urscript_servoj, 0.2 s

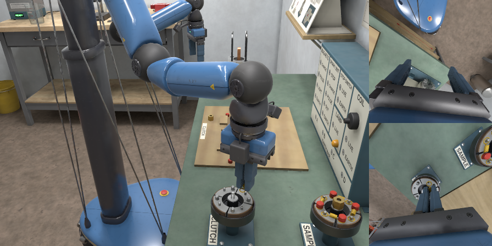R joints 43 28 76 0 -104 73, 461 -565 149, 0 1 -100, 90 -43 -1, 7. L joints 21 -25 136 0 -112 5, 259 283 154, 0 0 -100, -44 90 0, 94. Torso joints 776. Base. Camera 438 -1113 593, -16 86 -48, 99 15 -5
servoj([0.7433, 0.4812, 1.3225, 0.0053, -1.8115, 1.2784]) # right
rq_move(235) # right
servoj([0.3633, -0.4316, 2.3802, -0.0022, -1.9471, 0.0934]) # left
rq_move(0) # left
set_torso([0.776])
set_base([0.000, 0.000, 0.0000])

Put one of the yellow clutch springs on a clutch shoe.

servoj([0.7669, 0.5165, 1.2583, -0.0016, -1.7754, 1.2569]) # right
rq_move(234) # right
servoj([0.3653, -0.4312, 2.3795, -0.0024, -1.9471, 0.0915]) # left
set_base([0.000, 0.000, -0.0002])
